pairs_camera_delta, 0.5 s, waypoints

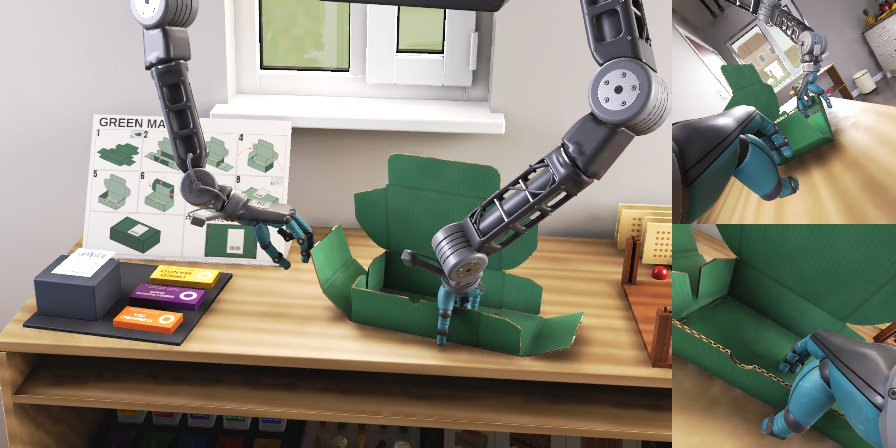R 199 184 1779, -12 91 40, 39 -32 86, 65, tips 15 7 125, 23 83 125, 7 91 123, -10 40 65. L -77 65 1894, 46 85 26, -87 37 32, 26, tips 15 -26 125, 24 -67 125, 6 -67 125, -10 -40 66. Base. Camera 867, 1 -92 -38

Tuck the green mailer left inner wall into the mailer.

R: position x=-1 y=+12 z=-2 rotation rx=-2.5 ry=-0.7 rz=+1.0 grip=-15 thumb thumb_x=+0 thumb_y=+0 thumb_z=+0 index index_x=+0 index_y=-1 index_z=+0 middle middle_x=-1 middle_y=-8 middle_z=+2 ring ring_x=+0 ring_y=+0 ring_z=+0 | L: position x=+53 y=+6 z=-23 rotation rx=-0.2 ry=+0.8 rz=-1.9 grip=-1 thumb thumb_x=+0 thumb_y=+0 thumb_z=+0 index index_x=+0 index_y=+0 index_z=+0 middle middle_x=+0 middle_y=+0 middle_z=+0 ring ring_x=+0 ring_y=+0 ring_z=+0 | base forward=+0 left=+0 turn_left=+0.0
